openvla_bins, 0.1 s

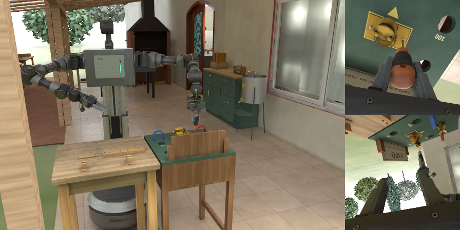R -455 -44 1888, 90 43 0, 14 -28 95, 51. L 158 28 1940, 1 96 28, 90 -13 41, 32. Base. Camera 747, -1 -96 -28

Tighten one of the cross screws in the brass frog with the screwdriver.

128 128 128 128 128 128 117 129 128 128 128 84 115 1 128 128 128
